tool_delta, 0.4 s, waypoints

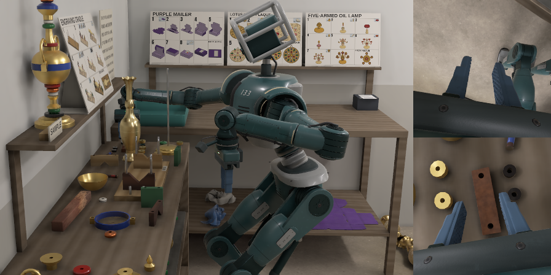R -347 615 2354, 3 81 -59, -100 1 -5, 47. L 64 558 1551, 1 100 0, -23 1 97, 30. Base. Camera 1420, 0 25 97, 100 -1 0

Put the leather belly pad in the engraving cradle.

R489503534499448501500 B500500500
